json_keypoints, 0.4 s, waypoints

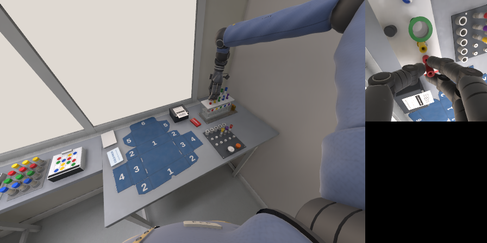R 830 -321 186, -15 14 -98, -99 1 16, 0, tips 0 -12 177, 15 11 178, -15 10 178. Base. Camera 139 -19 668, 70 -10 -71, -14 -99 0
{"arm": {"points": [848.2, -337.8, 303.3, 839.6, -321.4, 184.3, 819.9, -321.2, 187.4], "thumb": [0.0, -12.1, 176.7], "index": [15.2, 10.6, 178.3], "middle": [-15.2, 9.7, 177.6]}, "base": [0.0, 0.0, 0.000]}

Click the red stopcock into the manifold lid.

{"arm": {"points": [848.4, -337.9, 287.7, 839.6, -320.3, 168.9, 819.8, -320.2, 172.1], "thumb": [0.0, -11.7, 176.7], "index": [15.2, 10.2, 178.1], "middle": [-15.2, 10.2, 178.1]}, "base": [0.0, 0.1, 0.000]}
